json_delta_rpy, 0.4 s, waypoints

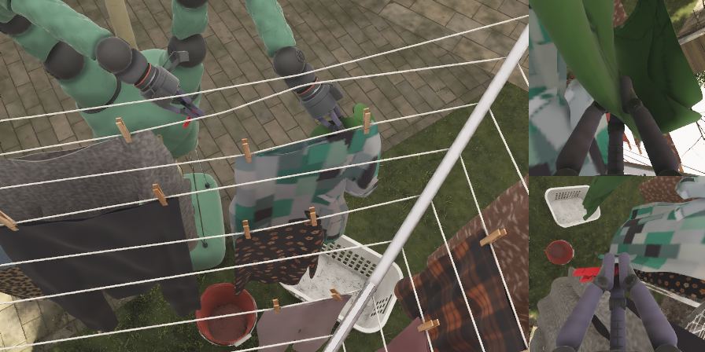R 356 194 1563, 22 66 -72, 19 69 69, 7. L 428 569 1505, 50 58 -65, -75 66 1, 10. Camera 1075 226 2554, -46 10 -88, 15 99 3

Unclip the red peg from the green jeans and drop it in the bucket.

{"right": {"position": {"x": 12.6, "y": -37.0, "z": -164.8}, "rotation": {"roll": -2.6, "pitch": -0.2, "yaw": -9.1}, "grip": 0.01}, "left": {"position": {"x": 7.9, "y": 132.8, "z": -33.2}, "rotation": {"roll": -0.8, "pitch": 3.4, "yaw": 8.9}, "grip": 0.05}}
